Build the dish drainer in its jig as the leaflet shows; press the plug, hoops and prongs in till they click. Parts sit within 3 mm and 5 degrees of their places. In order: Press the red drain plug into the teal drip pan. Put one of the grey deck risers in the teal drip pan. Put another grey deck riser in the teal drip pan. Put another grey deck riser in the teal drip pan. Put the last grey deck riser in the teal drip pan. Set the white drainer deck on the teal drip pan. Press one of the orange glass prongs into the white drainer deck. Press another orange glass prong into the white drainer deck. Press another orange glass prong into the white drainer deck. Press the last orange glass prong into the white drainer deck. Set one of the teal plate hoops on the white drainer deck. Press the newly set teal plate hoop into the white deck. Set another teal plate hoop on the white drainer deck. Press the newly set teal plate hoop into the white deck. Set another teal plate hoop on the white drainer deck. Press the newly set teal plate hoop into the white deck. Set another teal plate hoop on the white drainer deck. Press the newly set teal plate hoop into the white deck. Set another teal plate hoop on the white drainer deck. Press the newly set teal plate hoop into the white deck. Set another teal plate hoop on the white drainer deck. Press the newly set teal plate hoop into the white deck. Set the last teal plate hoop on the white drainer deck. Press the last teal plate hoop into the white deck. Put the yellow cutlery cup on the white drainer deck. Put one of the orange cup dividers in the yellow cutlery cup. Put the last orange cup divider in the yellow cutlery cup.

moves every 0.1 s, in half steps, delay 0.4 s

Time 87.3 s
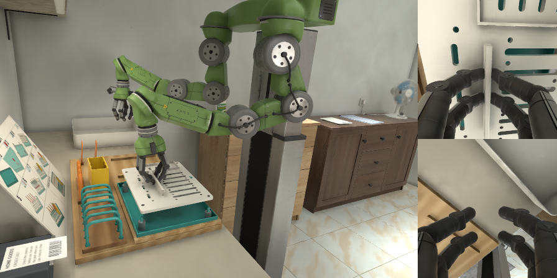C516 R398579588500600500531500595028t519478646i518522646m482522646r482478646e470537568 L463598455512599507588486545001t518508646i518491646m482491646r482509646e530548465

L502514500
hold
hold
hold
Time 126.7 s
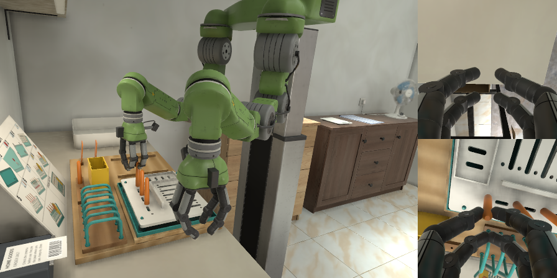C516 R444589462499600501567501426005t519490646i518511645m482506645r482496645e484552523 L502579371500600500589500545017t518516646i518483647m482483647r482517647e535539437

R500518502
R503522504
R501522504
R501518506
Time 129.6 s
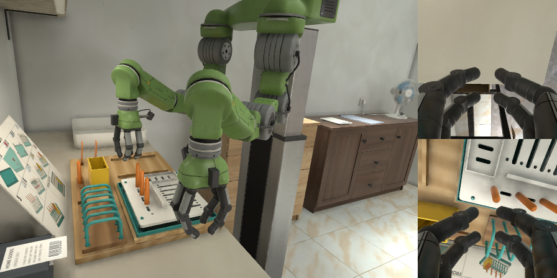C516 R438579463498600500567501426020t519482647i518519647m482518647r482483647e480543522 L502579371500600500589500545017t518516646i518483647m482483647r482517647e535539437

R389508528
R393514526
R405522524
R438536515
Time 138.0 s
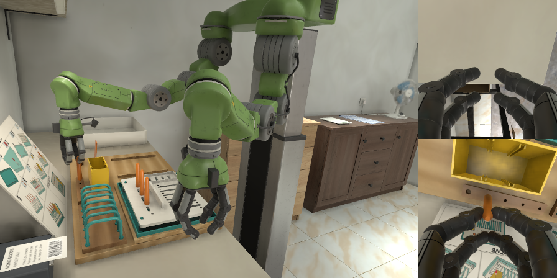C516 R389592473500600500567500426006t519490646i518512646m482506646r482496646e451540519 L502579371500600500589500545017t518516646i518483647m482483647r482517647e535539437

R506446501
R519422492
R535414479
R558426463
R576452449
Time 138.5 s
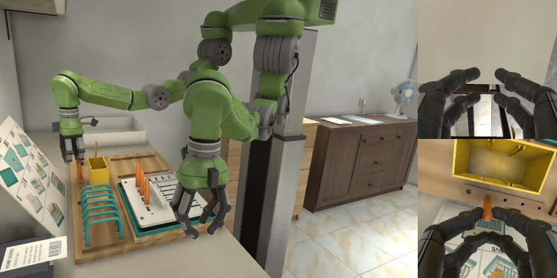C516 R389589473500600500567500426006t519490646i518512646m482506646r482496646e451538518 L502579370500600500589500545017t518516646i518483647m482483647r482517647e535539437

R587478443502500500500
R591492441
R593500440
R592500438
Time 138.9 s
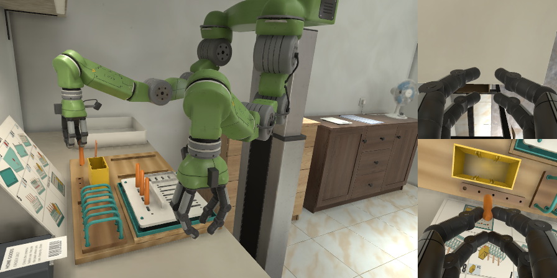C516 R398574468499600499567500426006t519490646i518512646m482506646r482496646e456534515 L502579371500600500589500545017t518516646i518483647m482483647r482517647e535539437

R591498441
R591498441
R591500441
R593500440498500500500
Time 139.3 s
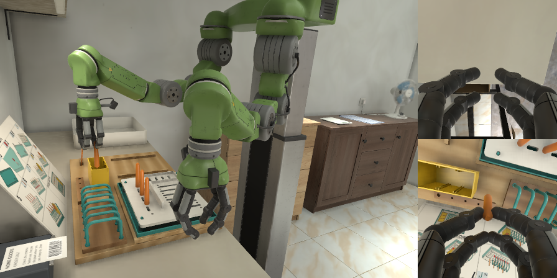C516 R416572455499600500567501426006t519490646i518512646m482506646r482496646e466535509 L502579370500600500589500545017t518516646i518483647m482483647r482517647e535539437

R591500441
R591498441
R591498441
R589504443
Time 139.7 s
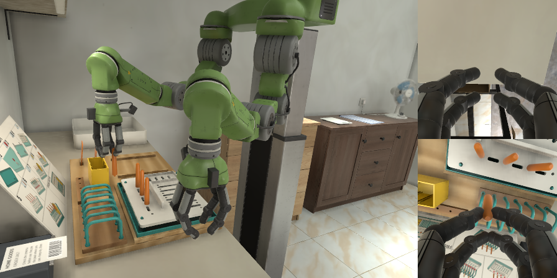C516 R435572441499600500567501426006t519490646i518512646m482506646r482496646e474536503 L502579371500600500589500545017t518516646i518483647m482483647r482517647e535539437

R577526451
R559548465
R533556482
R513546496
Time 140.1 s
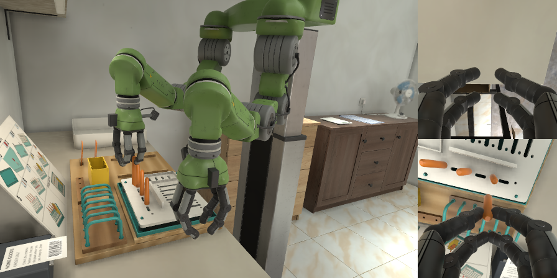C516 R454573428499600500567501426006t519490646i518512646m482506646r482496646e483536495 L502579370500600500589500545017t518516646i518483647m482483647r482517647e535539437

R501528504
hold
hold
hold
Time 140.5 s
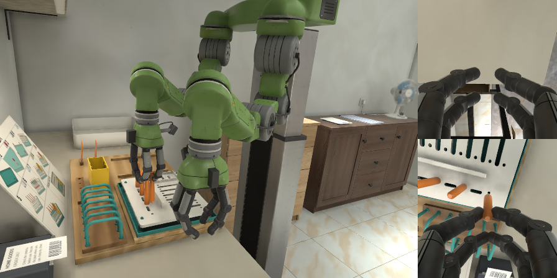C516 R464582421499600501567501426006t519490646i518512646m482506646r482496646e486541493 L502579370500600500589500545017t518516646i518483647m482483647r482517647e535539437

R503508504
R503518504500500502500
R501522506
R501518504
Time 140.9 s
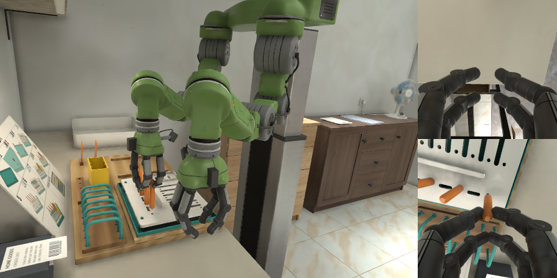C516 R464584421499600500567501426006t519490646i518512646m482506646r482496646e487542493 L502579371500600500589500545017t518516646i518483647m482483647r482517647e535539437

R501512504
hold
hold
hold
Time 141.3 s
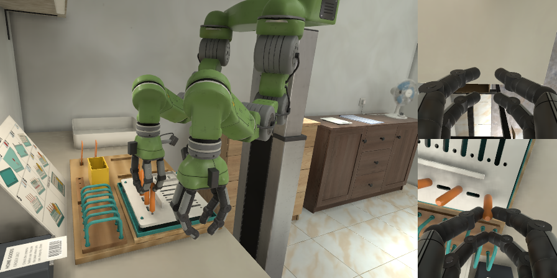C516 R464587422498600500567501426006t519490646i518512646m482506646r482496646e487543494 L502579370500600500589500545017t518516646i518483647m482483647r482517647e535539437

Rt500519490i500472485m500474484r500527483
Rt500522488i500467481m500469480r500532479
Rt500523487i500467480m500469479r500532478
R501500504
R501506504
R501514504
R500518502
R501522504
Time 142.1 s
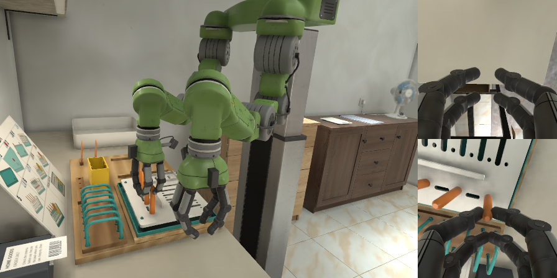C516 R464589422498600500567501426005t519490646i518512646m482506645r482496646e487544494 L502579370500600500589500545017t518516646i518483647m482483647r482517647e535539437

R501522506
R501518506
R501506506
R501492506
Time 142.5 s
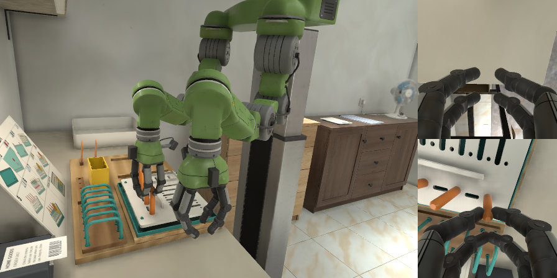C516 R464590421498600500567501426005t519490645i518512645m482506645r482496646e487544494 L502579371500600500589500545017t518516646i518483647m482483647r482517647e535539437

R501490504
hold
hold
hold
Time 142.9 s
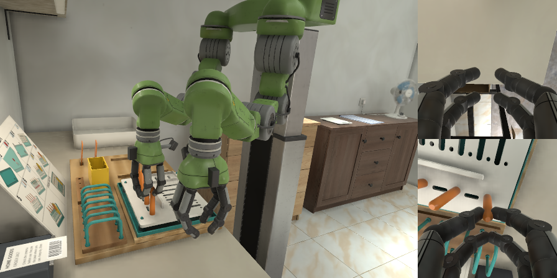C516 R464590421499600500567501426005t519490645i518512645m482506645r482496646e487544494 L502579371500600500589500545017t518516646i518483647m482483647r482517647e535539437

hold
hold
R501500504t500519491i500473486m500474485r500526484
R501502504t500507497i500489496m500489495r500511495
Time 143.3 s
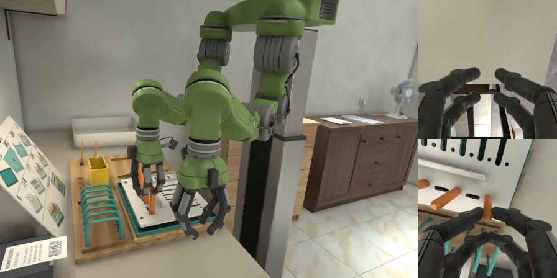C516 R464589422498600500567501426005t519490646i518512645m482506645r482496646e487544494 L502579370500600500589500545017t518516646i518483647m482483647r482517647e535539437

R501502504t500499500i500501500m500501500r500499500
hold
Rt500499500i500501500m500501500r500499500
Rt500498499i500501499m500501499r500499499
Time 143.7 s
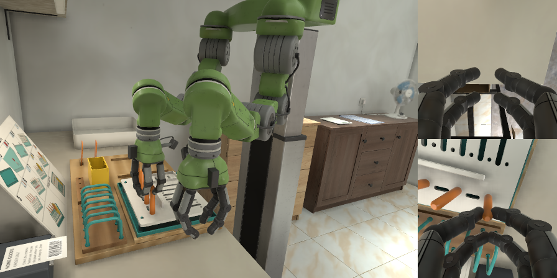C516 R464590422498600500567501426005t519490646i518512646m482506645r482496646e487544494 L502579370500600500589500545017t518516646i518483647m482483647r482517647e535539437

Rt500495500i500505500m500505500r500495500
R501494504t500493500i500508500m500509500r500489500
R503472504t500496501i500506501r500489501
R501446504i500502501m500506501
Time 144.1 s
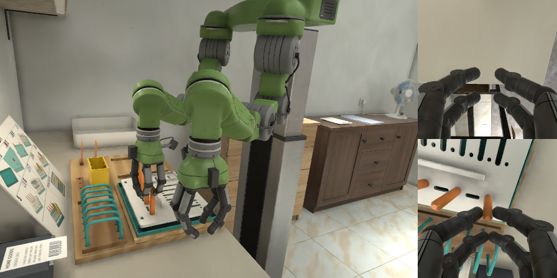C516 R464590422498600500567501426011t519487646i518514646m482509646r482494646e487544494 L502579371500600500589500545017t518516646i518483647m482483647r482517647e535539437

R493422516i500498500r500496500
R482416534i500498500 L499498506500502500500i500501500m500501500
R464440561 L482498522500510500500t500497499i500506498m500506498r500494498
R448474585 L461498542500520498500t500499500i500502500m500501500r500499500
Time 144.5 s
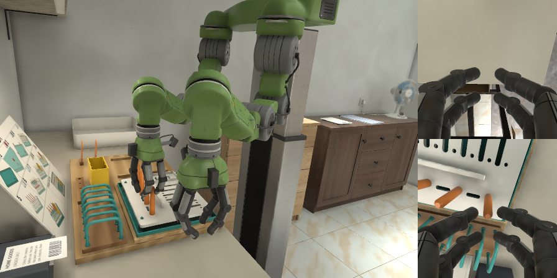C516 R464585422498600500567501426023t519481647i518521646m482517646r482483647e487542494 L502579370500600500589500545017t518516646i518483647m482483647r482517647e535539437

R440498596 L442498561500528498500t500497500i500504499m500505499r500496499
R439506599 L430498574502536498500t500500501i500499501m500498501r500501501
R441510598 L425500579502538498500r500501501
R442510596 L425502579501538496500
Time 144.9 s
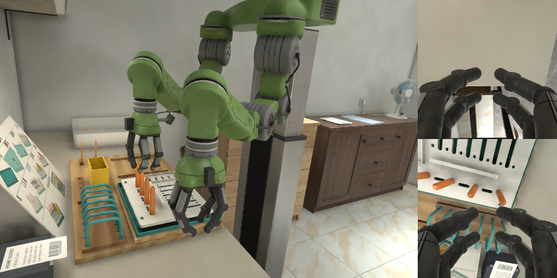C516 R459573430498600499567501426021t519482647i518519646m482518647r482482646e485539497 L499579373500600501591500541013t518515646i518486646m482486646r482514646e534539437

R442508596 L425502579501540496500t500501500i500499500m500499500
R442508596 L425500579502540498500
R441508598502500498500 L425500579502540498500
R441508598 L425500579500538498500
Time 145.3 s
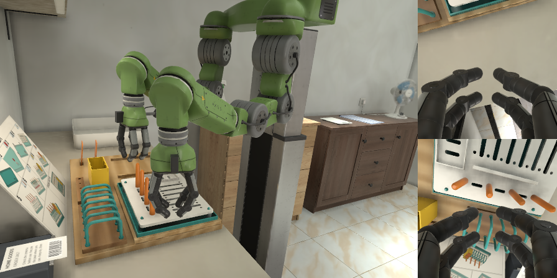C516 R445574452498600499567500426021t519482647i518519646m482518647r482481646e482541515 L483580390504600500599496513013t518515647i518486647m482485647r482515647e529539445

R441510598 L423500581500538498500
R440510596 L423500581500540498500
R442508596 L425500579500540498500e457488518
R442508596 L425502579500538498500
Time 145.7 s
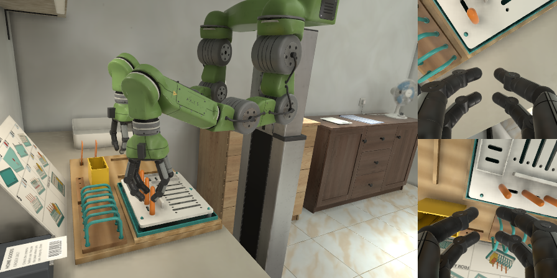C516 R433576471499600499567500426021t519482647i518519646m482518647r482481646e480542527 L467580405506600499599494485014t518515647i518485647m482485647r482515647e523538450

R442508596e491504520 L425500579500538498500e453484521
R444508596 L425500579500540500500
R442506594 L425500579500540500500
R444508594502500500500 L425500579498538498500
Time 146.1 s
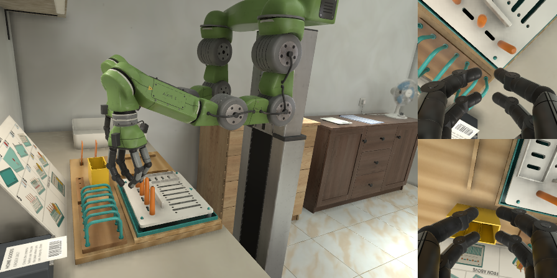C516 R420578491499600499567500426021t519482647i518519646m482518647r482481646e478543536 L451580422508600496590491458014t518515647i518485647m482485647r482515647e514536454

R446508591 L425500577498538498500
R450506584 L425500577498540500500
R459502566 L429500576498538500500
R472502548 L434500571498536500500
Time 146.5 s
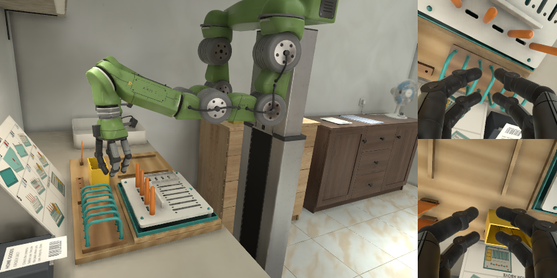C516 R408580511500600499567499426021t519482647i518519646m482518647r482481646e474543542 L434581438509599493574488434014t518515647i518485647m482485647r482515647e503533459

R487500527 L449500556498528502500
L464498539500520502500
L483498517500512502500
hold
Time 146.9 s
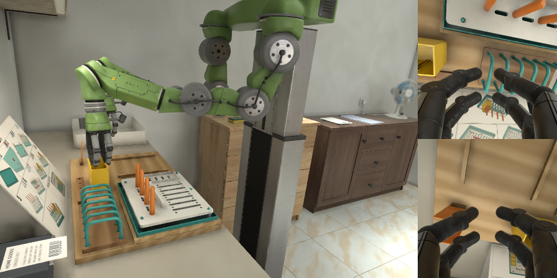C516 R399581525500600499567499426021t519482647i518519646m482518647r482481646e469543546 L419581454509599489553486417014t518515647i518485647m482485647r482515647e490530466

hold
L504498499
hold
hold
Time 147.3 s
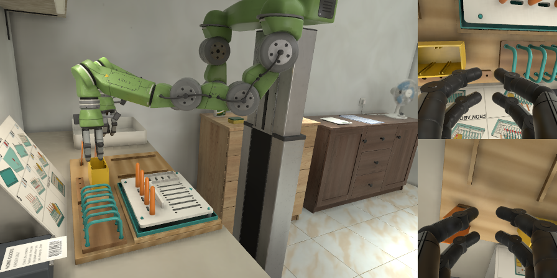C516 R398581526500600500567500426021t519482647i518519646m482518647r482481646e469543547 L413581459507599488545486412014t518515647i518485647m482485647r482515647e486528468

R504498497 L504498497
R505498495
hold
L504498497
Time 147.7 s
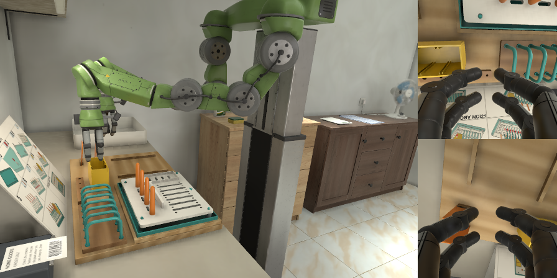C516 R398581526500600500567500426021t519482647i518519646m482518647r482481646e469543547 L413581459507599488545486412014t518515647i518485647m482485647r482515647e486529468

hold
hold
R502496500 L504496499
R502484500e496486499 L504484499e498486500
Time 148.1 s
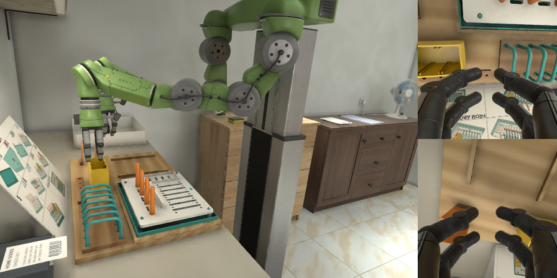C516 R399581526500600500567500426021t519482647i518519646m482518647r482481646e469543547 L414581459507599488545486412014t518515647i518485647m482485647r482515647e486529468

R502468500e496470499 L504468499e498470500
R504452499e496456499 L504452499e498456498
R504442499e496448499 L504444499e498448498
R504444499e496448499 L504446499e498448498
R502450500e496452499 L504450499e498452498
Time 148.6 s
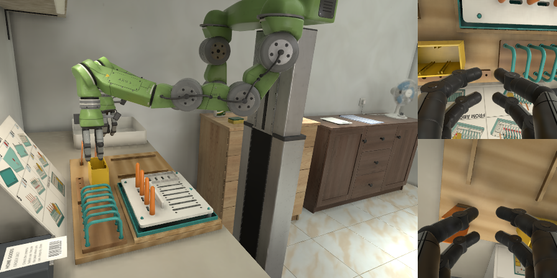C516 R398579526500600500567500426021t519482647i518519646m482518647r482481646e469540547 L414579459507599488545486412014t518515647i518485647m482485647r482515647e486526468

R502456500e496456499 L504456499e498456498
R502456500e496456499 L502456500e498456498
R504454499e498456498 L502454500e498454498
R504456499e498458498 L504456499e498456500
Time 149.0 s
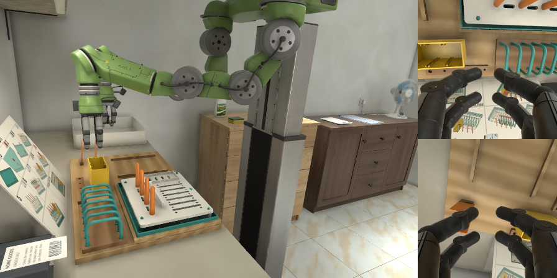C516 R398569526500600500567500426021t519482647i518519646m482518647r482481646e469532547 L414570459507599488545486412014t518515647i518485647m482485647r482515647e486518468

R504464499e498464498 L504464499e498462500
R504480499e498476498 L504480499e498474500
R504492499e500490498
Re498498498
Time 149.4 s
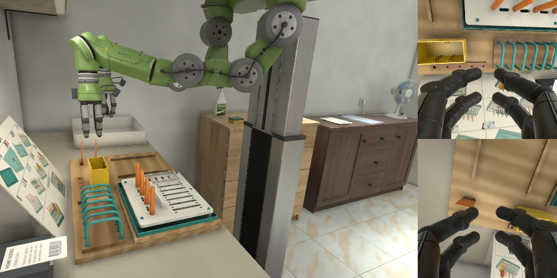C516 R398560526500600500567500426021t519482647i518519646m482518647r482481646e469523547 L414561459507599488545486412014t518515647i518485647m482485647r482515647e486509468

hold
hold
hold
B500505500
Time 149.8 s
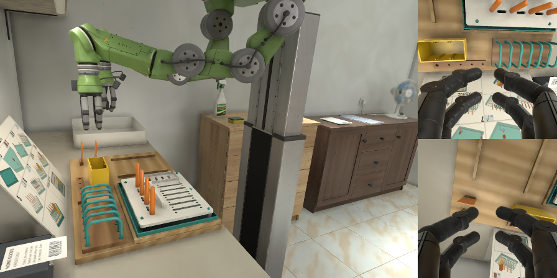C516 R399556526500600500567500426021t519482647i518519646m482518647r482481646e469518547 L414556459507599488545486412014t518515647i518485647m482485647r482515647e486503468

B500517500
B500531500
B500539500
B500536500
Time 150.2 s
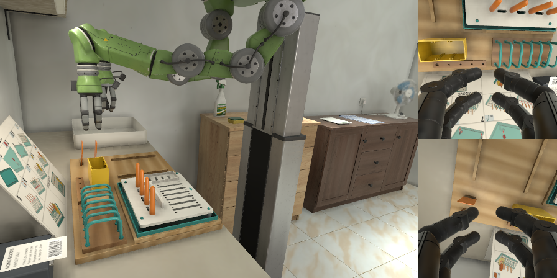C516 R398556526500600500567500426021t519482647i518519646m482518647r482481646e469517546 L414556459507599488545486412014t518515647i518485647m482485647r482515647e487503468

B500524500
hold
hold
hold
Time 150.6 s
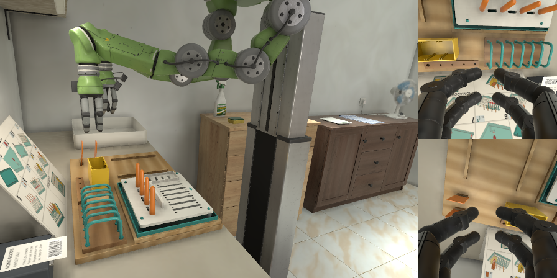C516 R404556515500600500567500426021t519482647i518519646m482518647r482481646e476517534 L419556447507599488545486412014t518515647i518485647m482485647r482515647e493503455

hold
hold
hold
hold
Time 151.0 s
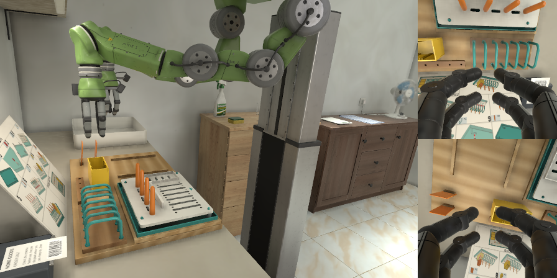C516 R406555510500600500567500426021t519482647i518519646m482518647r482481646e477518532 L422556443507599488545486412014t518515647i518485647m482485647r482515647e494503454

hold
hold
hold
L499526506
